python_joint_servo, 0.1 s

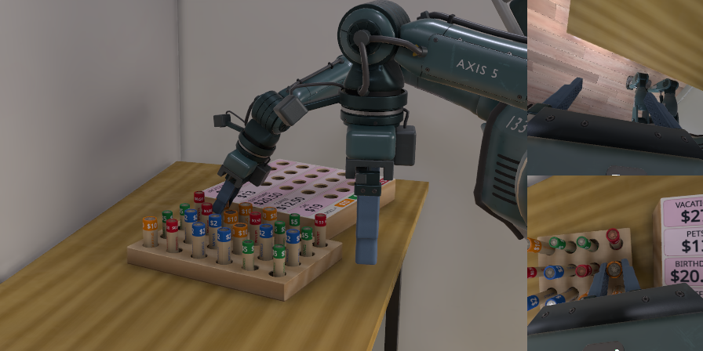R joints 107 37 -114 92 75 -66 -105, 597 -212 70, 47 -12 -88, -25 -97 0, 24. L joints 10 117 11 104 122 -102 18, 328 432 264, 0 0 -100, 0 -100 0, 110. Torso joints 258. Base. Camera 328 1312 583, 12 -95 -28, -99 -13 0
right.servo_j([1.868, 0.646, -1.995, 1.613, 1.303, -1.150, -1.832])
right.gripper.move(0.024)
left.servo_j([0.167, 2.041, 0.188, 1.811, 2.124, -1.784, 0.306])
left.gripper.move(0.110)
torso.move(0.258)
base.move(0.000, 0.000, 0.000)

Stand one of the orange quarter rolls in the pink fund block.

right.servo_j([1.917, 0.656, -1.959, 1.607, 1.355, -1.203, -1.879])
right.gripper.move(0.000)
left.servo_j([0.169, 2.041, 0.187, 1.812, 2.123, -1.785, 0.306])
